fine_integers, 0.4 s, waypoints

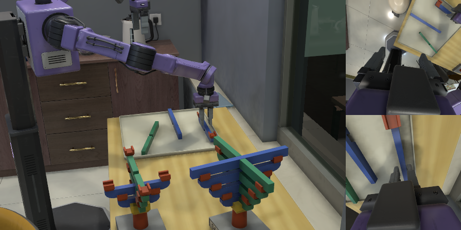R 577 -338 50, 0 0 -100, 97 -26 0, 23. L 421 -54 402, 0 0 -100, 0 -100 0, 94. Base. Camera -189 -1789 772, 36 85 -39, 91 -41 -4
57700,-33789,4963,-24925,-19085,32,2272,42081,-5360,40211,31413,26,16,9400,0,0,0

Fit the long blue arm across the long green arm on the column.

57720,-33810,3155,-24919,-19111,19,2272,42094,-5349,40207,31413,28,14,9400,0,-2,-1
